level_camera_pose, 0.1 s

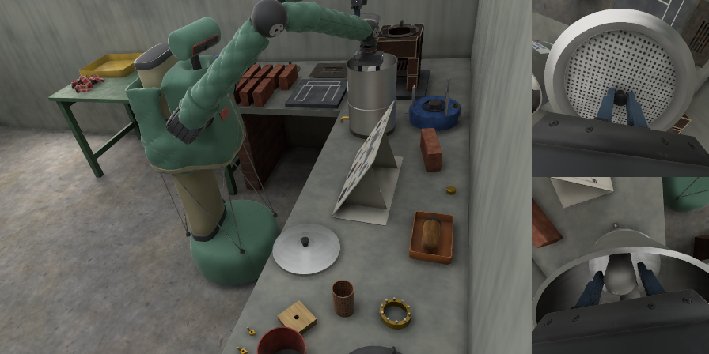R 325 735 1611, 1 100 0, -91 1 41, 59. L 346 588 1963, 0 100 0, 27 0 96, 21. Camera 1002, -10 58 80, 99 17 0
R581684653501600500409501541059 L587647741500600500527500596021

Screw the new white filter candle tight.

R581684653500600500404500528064 L587647741500600500527500596000
